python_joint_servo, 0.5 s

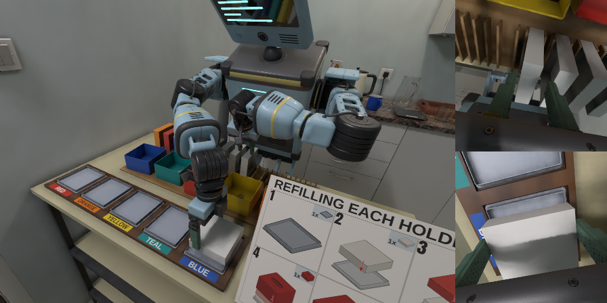R joints 116 -8 -111 45 -74 76 141, 597 38 867, 0 1 -100, -100 0 0, 107. L joints 112 15 -88 118 109 -87 103, 272 -1 954, -38 -1 -93, 1 -100 1, 38. Torso joints 418. Base. Camera 948 252 1339, -78 -38 -49, -47 88 5
right.servo_j([2.024, -0.142, -1.934, 0.780, -1.292, 1.322, 2.454])
right.gripper.move(0.107)
left.servo_j([1.963, 0.255, -1.535, 2.052, 1.909, -1.518, 1.803])
left.gripper.move(0.038)
torso.move(0.418)
base.move(0.000, 0.000, 0.000)

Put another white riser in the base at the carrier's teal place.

right.servo_j([1.996, -0.139, -1.951, 0.772, -1.308, 1.304, 2.448])
right.gripper.move(0.102)
left.servo_j([1.907, 0.256, -1.591, 2.044, 1.836, -1.488, 1.785])
